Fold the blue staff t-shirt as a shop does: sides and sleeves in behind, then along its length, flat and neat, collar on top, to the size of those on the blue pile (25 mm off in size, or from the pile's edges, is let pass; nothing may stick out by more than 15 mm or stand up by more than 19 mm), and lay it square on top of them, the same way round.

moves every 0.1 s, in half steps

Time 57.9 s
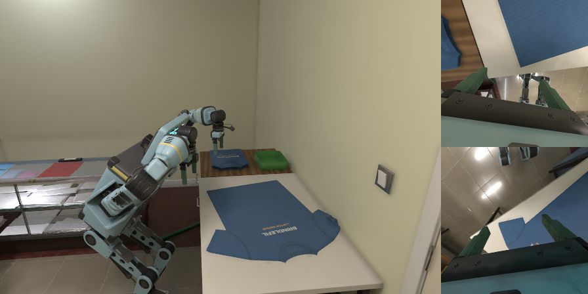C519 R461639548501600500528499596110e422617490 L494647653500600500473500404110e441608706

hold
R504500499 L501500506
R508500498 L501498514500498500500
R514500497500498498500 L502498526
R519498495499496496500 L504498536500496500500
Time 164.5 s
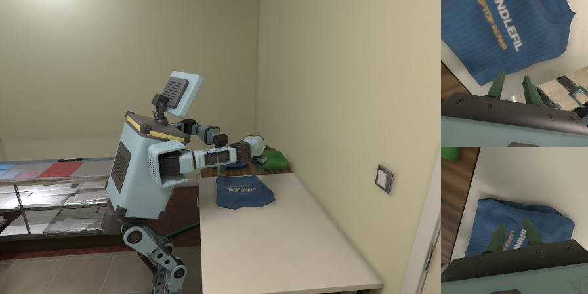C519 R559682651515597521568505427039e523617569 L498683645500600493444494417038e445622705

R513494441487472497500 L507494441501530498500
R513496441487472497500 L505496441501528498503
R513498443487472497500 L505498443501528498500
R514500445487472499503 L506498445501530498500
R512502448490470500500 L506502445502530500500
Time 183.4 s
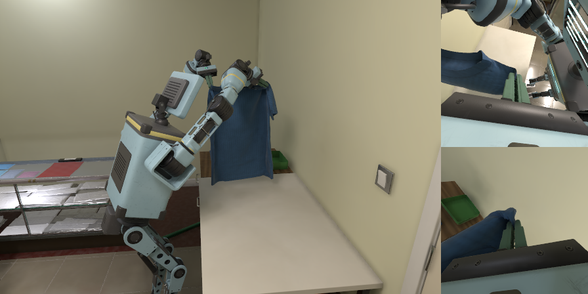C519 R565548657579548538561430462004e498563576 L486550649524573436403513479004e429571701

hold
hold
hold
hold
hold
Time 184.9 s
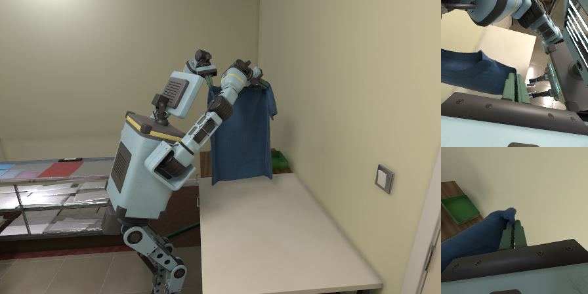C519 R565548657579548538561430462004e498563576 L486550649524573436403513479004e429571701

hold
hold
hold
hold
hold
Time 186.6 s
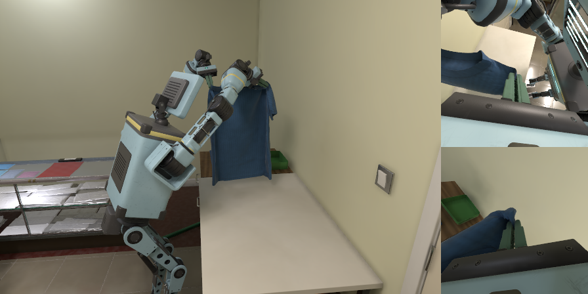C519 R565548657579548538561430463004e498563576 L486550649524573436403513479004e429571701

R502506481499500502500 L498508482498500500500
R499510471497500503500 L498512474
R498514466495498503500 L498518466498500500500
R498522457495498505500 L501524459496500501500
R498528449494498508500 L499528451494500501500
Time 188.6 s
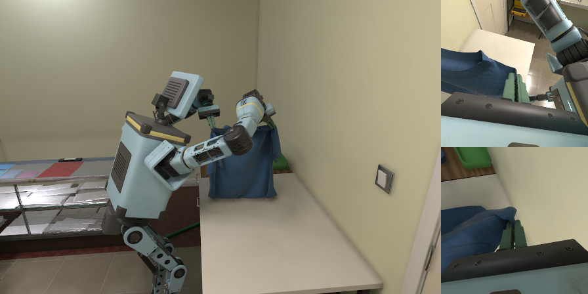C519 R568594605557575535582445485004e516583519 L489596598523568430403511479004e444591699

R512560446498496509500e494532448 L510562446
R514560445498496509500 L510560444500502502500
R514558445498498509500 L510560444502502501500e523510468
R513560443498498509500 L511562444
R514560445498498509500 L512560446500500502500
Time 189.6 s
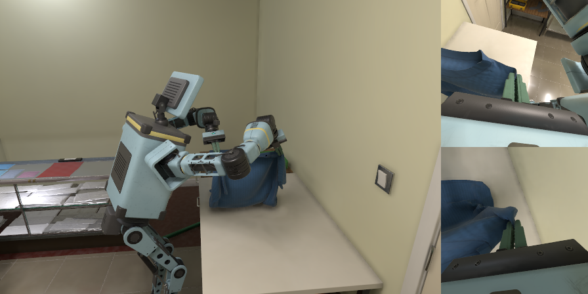C519 R574623580544583535590456492004e512600499 L495625573520570431402510481004e456599682

R506518482 L504520483
R504510491 L502514489
R501504498
L500502498500502500500
hold
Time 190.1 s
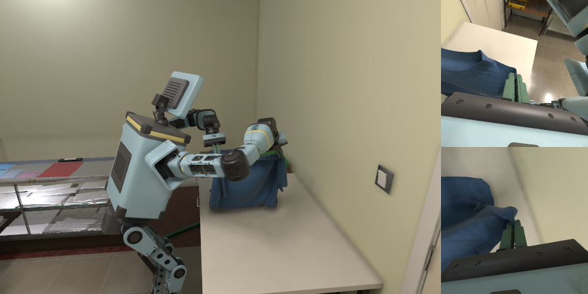C519 R575625578543583534590457492004e512602497 L495627571520570431402510481004e457600680

hold
hold
hold
hold
hold
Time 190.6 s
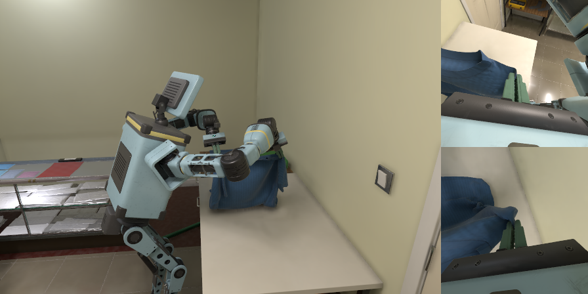C519 R575625578543583534590457492004e512602497 L495627571520570431402510481004e457600680

hold
hold
hold
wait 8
R502498501 L500500500 B500499500
R501498504 L500500502 B499498500
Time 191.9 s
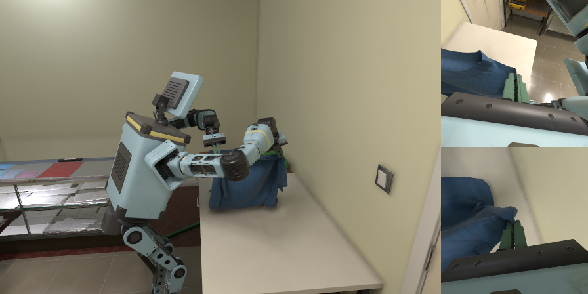C519 R575625578543583534590457492004e512602497 L495627571520570431402510481004e457600680

R501498506 L499502504 B499497500
R501498506 L497502505 B498497500
R502498508 L500502508e496494507 B498496500
R500498510 L498502511e496494507 B498495500
R501498512 L498500511 B498494500
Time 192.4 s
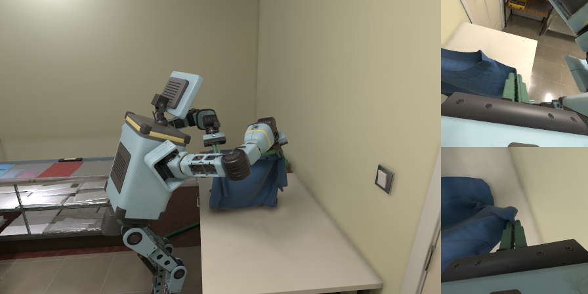C519 R575625578543583534590457492004e513601496 L495627571520570431402510481004e456600680

R501502514 L498504511 B497494500
R499500515 L499502513 B497493500
R498498517500500500500 L497500515 B496492500
R500498518 L498500517 B496492500
R500500518 L498502517 B496491500
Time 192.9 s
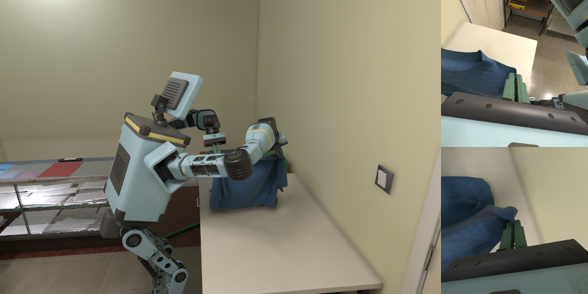C519 R575625578543584534590457492004e515600495 L495627571520570431402510481004e455601679

R499500521 L497502521 B496490500
R500500525 L497502521 B495490500
R500498525 L497502521 B495489500
R498498525e507486519 L497500523 B495489500
R500498525 L498502525 B495488500
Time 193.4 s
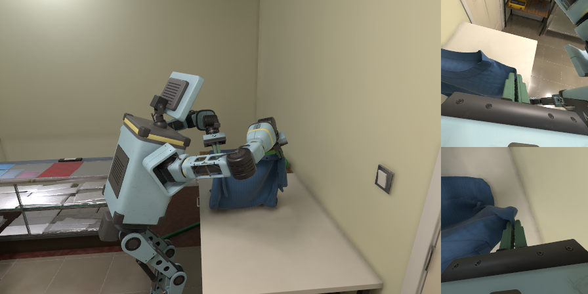C519 R575625578543584534590457492004e517598493 L495626571520570431402510481004e454602678

R500498527 L498502527 B494488500
R499500529 L496502528 B494487500
R499498529 L496500528 B494486500
R499498531 L497502530 B494486500
R499500531 L497502531 B494486500
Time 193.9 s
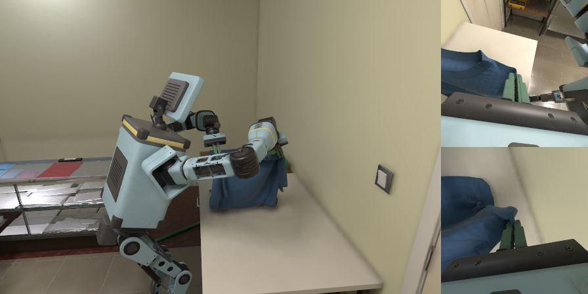C519 R575625578543584534590457492004e520596491 L495627571520570431402510481004e451604677

R497500531 L497502531 B493486500
R498498533 L495500532e483500525 B493485500
R498498533 L495500532 B493485500
R500498533 L497500531 B493484500
R500498533 L498500533 B493484500
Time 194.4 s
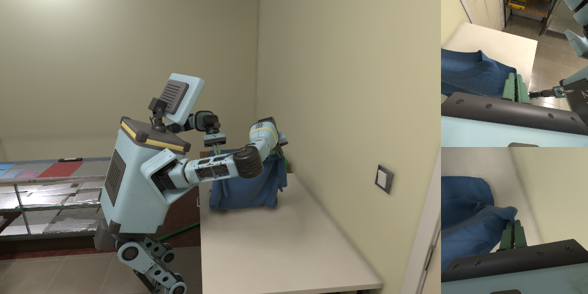C519 R575625578543584534590457492004e523595489 L496627571520570431402510482004e448606674

R498498535 L496502536 B493484500
R498498535e505490530 L496502534 B493485500
R498498535e503486528 L496500534 B493484500
R498498535 L496500536 B493484500
R498500533 L496500536 B493484500
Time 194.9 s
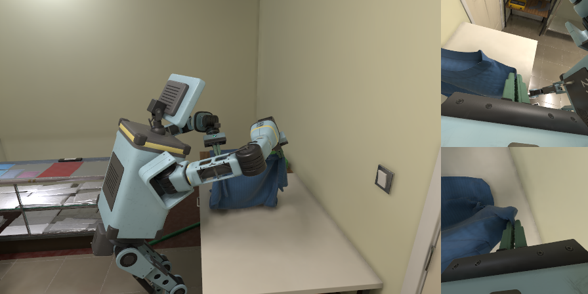C519 R575625578543584534590457492004e526592488 L496627571520570431402509482004e444608671

R498502535 L496500536 B493484499
R498500535 L496500534 B492484500
R498500533 L496500534 B492484500
R498500533 L495500532502500500500e478500520 B493484500
R500498533 L496500534e479498517 B493485500
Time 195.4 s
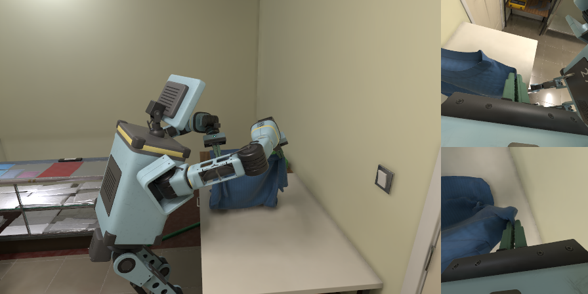C519 R575625578543584534590457492004e528591487 L496627571520570432402510482004e439610667

R498500535 L498500533e479502517 B493485500
R498500533 L496500534 B493485500
R497498531 L495498532 B494485500
R499502529 L497502531 B494485500
R499500531 L497502531 B494486500
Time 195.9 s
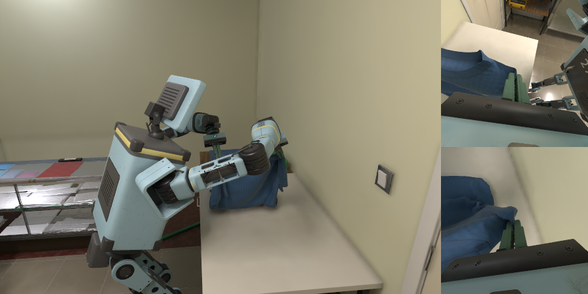C519 R575625578543584534590457492004e529591487 L496627571520570432402510482004e435612663

R499500531 L497500530 B494486500
R497500531 L495498530 B494487500
R498498527 L496500528 B494487500
R498498525 L498500525 B494488500
R498500525 L498500525 B494488500
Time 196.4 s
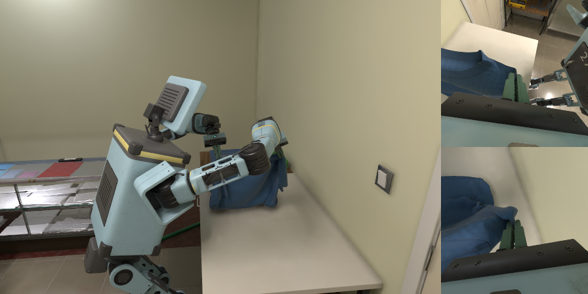C519 R575625578543584534590457492004e529590487 L496627571520570432402510482004e431614658

R500500525 L496500526 B495489500
R500500525 L497500523 B495489500
R499500523 L499500523e484496510 B496490500
R499500521 L499500521 B496490500
R500498518 L496498519 B496491500
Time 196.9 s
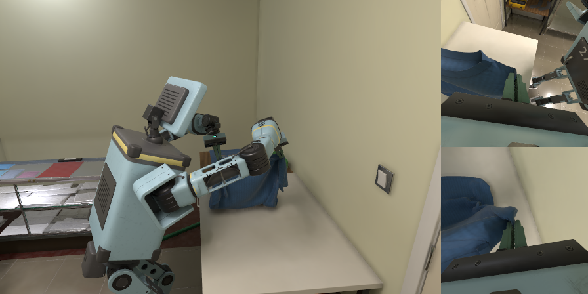C519 R575625578543584534590457492004e529591487 L496627571520570432402510482004e428614654

R500500518 L498500517 B496492500
R500500516 L497500515 B496493500
R499500515 L497500515 B497493500
R499500513 L497500513 B497494500
R501500512 L498500511 B498495500
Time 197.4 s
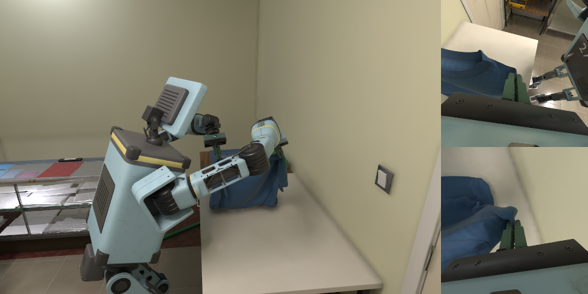C519 R575625578543584534590457492004e528591487 L496627571520570432402510482004e426615651

R500500510 L498500511 B498495500
R500500508 L498500511 B498496500
R501502506 L499500506 B498497500
R501500504 L499500502 B499498499
R501500504 L499500502 B500498500
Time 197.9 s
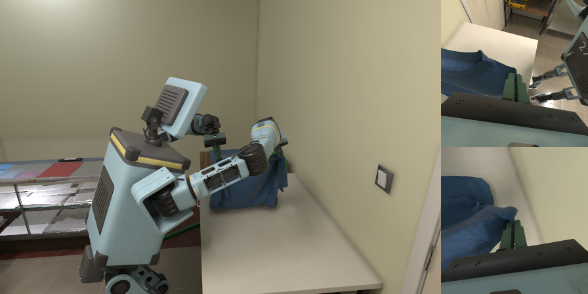C519 R575625578543584534590457492004e528591487 L496627570520570431402510482004e425615649

hold
R502500501 L500500502
hold
L498500500
hold
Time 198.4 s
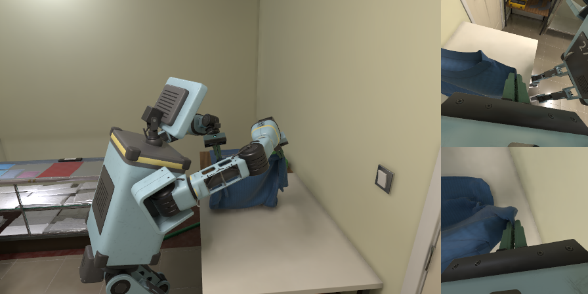C519 R575625578543584534590457492004e528591487 L496627571520570432402510482004e425615649

R501500498
hold
hold
R500500500
L500500500
R500502498 L500502498
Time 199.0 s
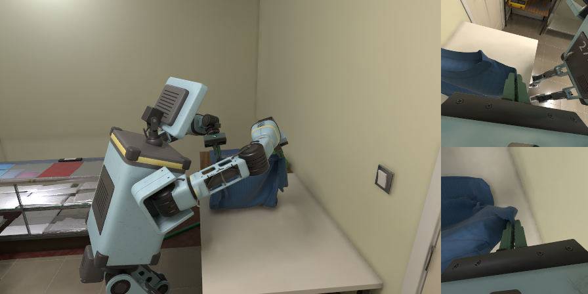C519 R575625578543584534590457492004e528591487 L496627571520570432402510482004e425615649

R502506491498500500500 L500508492
R503514485499500502500 L501514485
R503522479497498503500 L503522477
R505530470497498505500 L503530469
R506536464495498505500 L503538462502500501500
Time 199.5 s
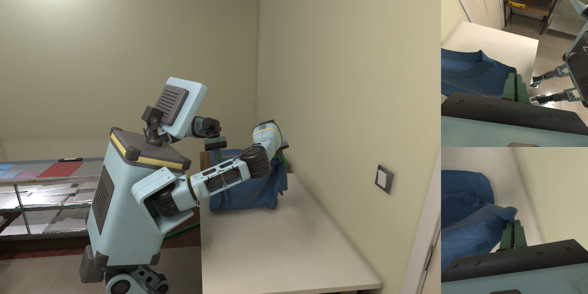C519 R575630574541585533591459494004e530593483 L496631566520570432402510482004e427617648

R506544457493498506500 L504544456
R505552450492498508500 L504552448502502501500
R506556445492498508500 L505558443e530516481
R507556443492498508500 L505560441502500501500
R507558441492498508500 L504558439502500501500
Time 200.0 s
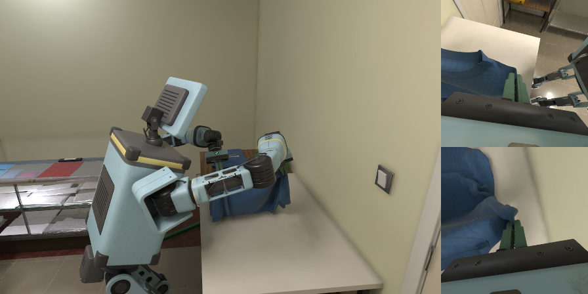C519 R577643561534590528594465498004e533598473 L498645553519572433402509483004e435621644

R507560441492498508500 L504558439
R507560441492498508500 L504558439502500501500
R507558441492498508500 L504560439
R505558441492496508500 L504560439502500501500e537518467
R505558441492496508500 L505558441e537518465
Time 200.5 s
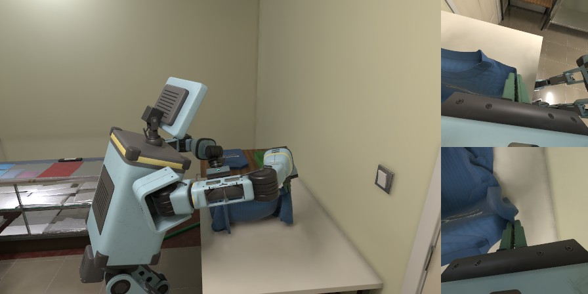C519 R578657547528593522596471502004e534605463 L499659539518573434402509483004e444628636

R505558441492498508500 L505558441502500501500e536522461
R507556441491500506500 L504558439e535524457
R507558441493500506500 L504558439502500501500
R507560441493498506500 L506558439
R507558441493498506500 L506558439502500501500
